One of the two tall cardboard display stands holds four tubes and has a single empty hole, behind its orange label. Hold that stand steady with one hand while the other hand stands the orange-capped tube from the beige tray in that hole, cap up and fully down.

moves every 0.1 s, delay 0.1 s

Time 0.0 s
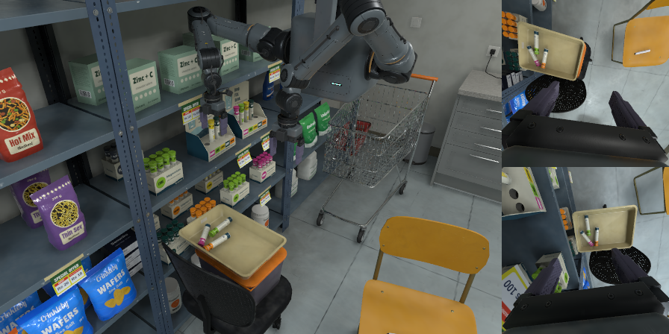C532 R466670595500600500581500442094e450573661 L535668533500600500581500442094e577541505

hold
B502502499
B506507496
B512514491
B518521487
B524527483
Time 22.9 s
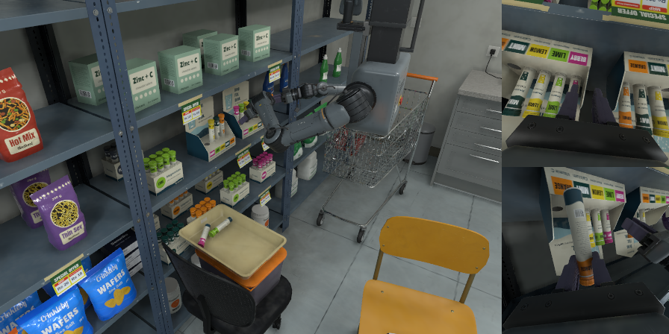C532 R528691733404527508492500400027e671678741 L494708701445571545437500423028e532677591

R500500500
hold
L499501500
L496506503
L491511507
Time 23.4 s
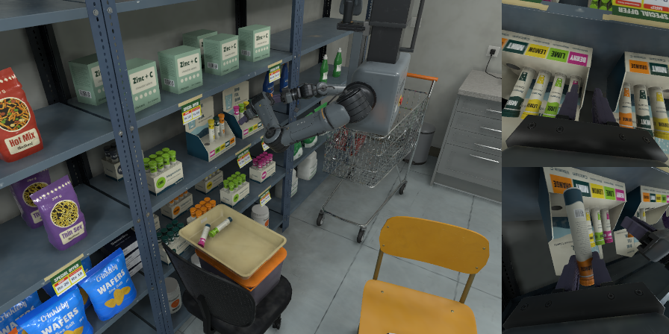C532 R528691733404527508492500400027e671679741 L493709701446571545436500423028e532677590

L488515510
L488517510
L489515508
L491511507
L495507504
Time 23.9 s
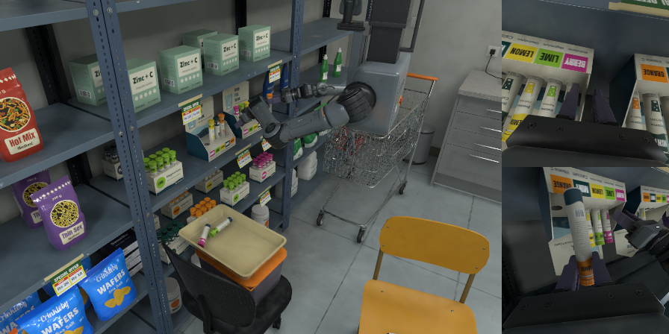C532 R528691733404527508492500400027e671679741 L487717706446571545436500423028e532675594

hold
hold
hold
R492500506500500501500 L500500500500500500472
R484500513
R480500516
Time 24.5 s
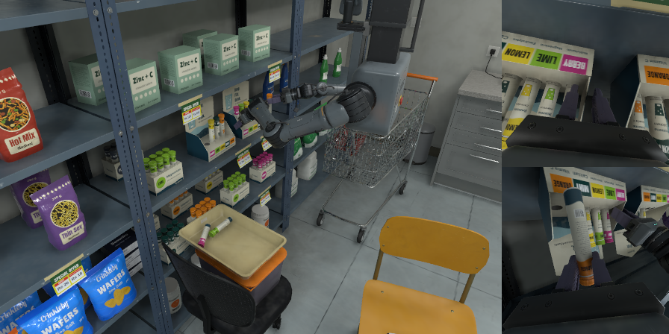C532 R527691734404526508492500400027e670679741 L486718706446571545436500423028e532674595

R479501517500499500500
R478502518
R478501517
R482502515
R486503513
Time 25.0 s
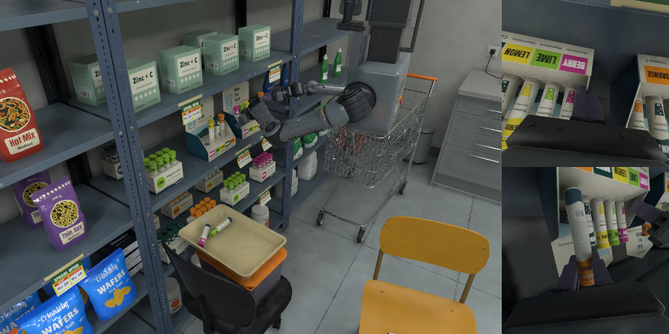C532 R514692744404526507493500400027e656682740 L486718706445571545436500423003e532674595

R488503510
R489503508
R494502505
hold
hold
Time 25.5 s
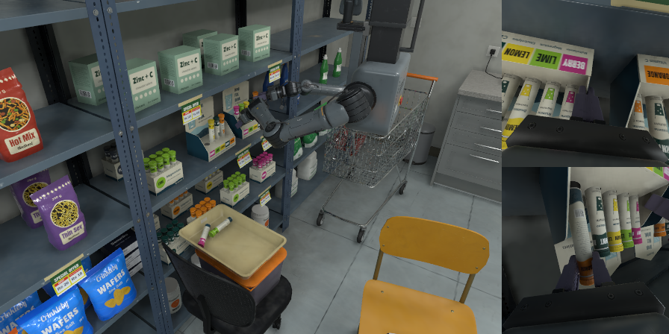C532 R509693748404526507493500400027e652683740 L486718706445571545436500423003e532674595

R500499500
hold
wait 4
R499501500
R499503500
R500504500
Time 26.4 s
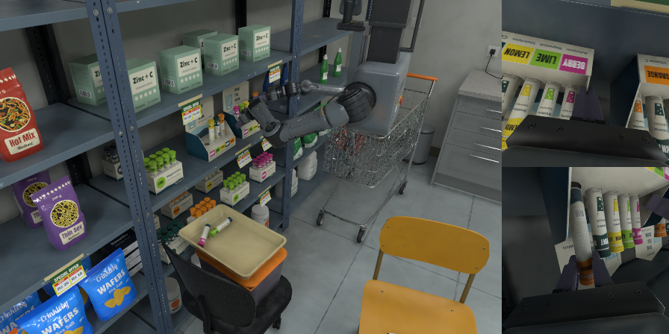C532 R509693748404526507493500400027e652683740 L486718706445571545436500423003e532674595

R501506500
R500510500
R500514500
R500516501
R500515500
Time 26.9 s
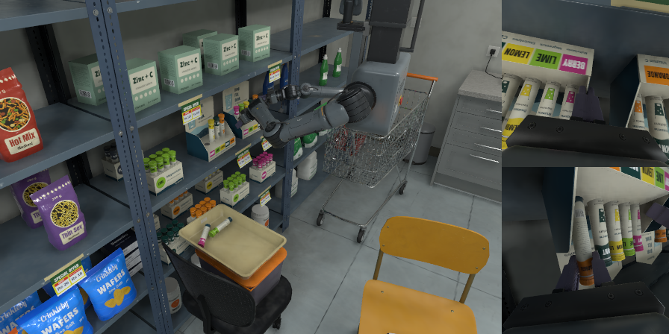C532 R509699749404526507493500400027e652684738 L486718706445571545436500423003e532674595

R500509500e500500500
hold
hold
R500501500499500500510
R500501500499500500507
hold
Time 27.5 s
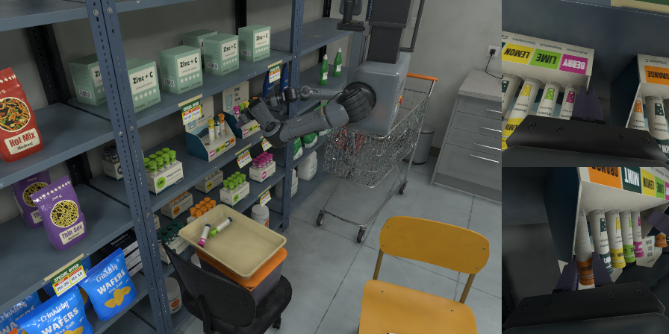C532 R509702748404526507493500400027e652685738 L486718706445571545436500423003e532674595

hold
hold
R501501501
hold
hold
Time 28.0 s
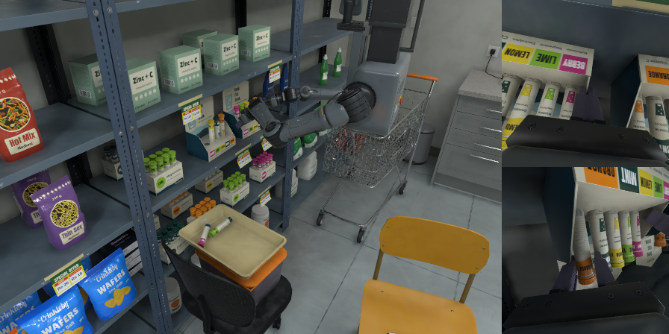C532 R509702748404525507493499400034e652685738 L486718707445571545436500423003e532674595

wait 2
R504498501 L499500499500500500517
R507495501
R513494500
R517494498
R519495497
R520494495 L502499500
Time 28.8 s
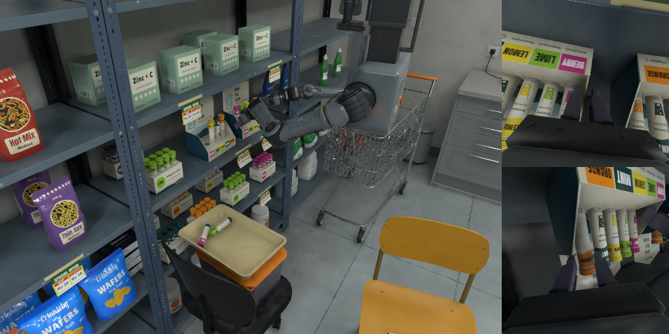C532 R514699748404526507493499400034e657683739 L486718706445571545437500423020e532674595

R521495490 L507492496e497499496
R523496485 L512485490
R524496482 L517480485
R523497481 L523479482
R522497482 L528482478
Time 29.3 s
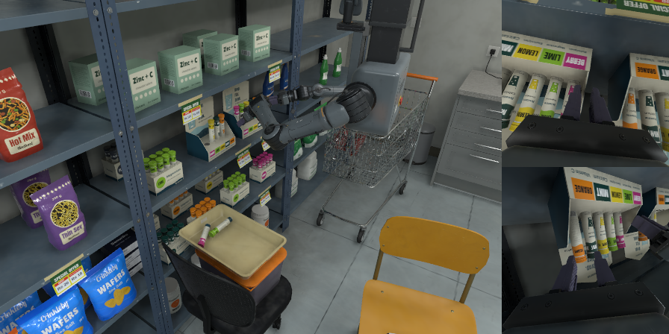C532 R527697741404526507493499400034e672679741 L492711701445570545436500423020e532677589

R520497483 L530488475
R515498487 L525493479
R510499491e509492502 L518496485
R505498496 L509498493
hold
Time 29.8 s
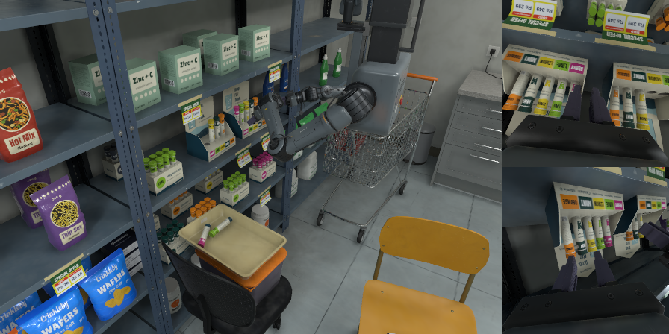C532 R536695734404526507493499400034e678675741 L505706691445570545436500423020e537686584

L500500500
hold
hold
hold
hold
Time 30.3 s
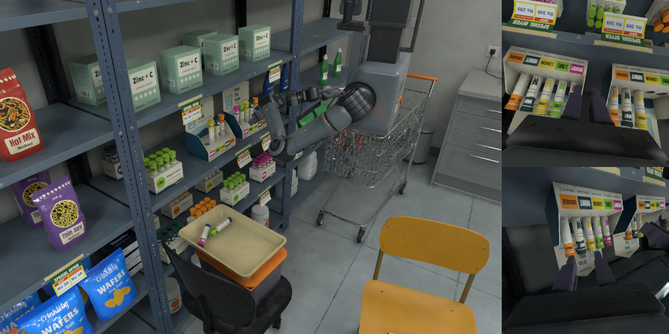C532 R536695733404526507493499400034e679675741 L505705691445571545436500423020e537687584

hold
hold
hold
hold
hold
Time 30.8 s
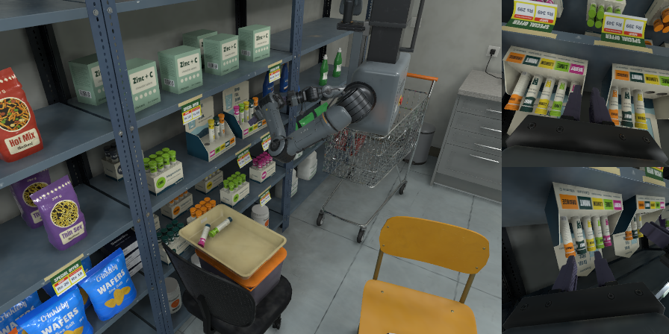C532 R536695733404526507493499400034e679675741 L505705691445571545436500423020e537687584

done
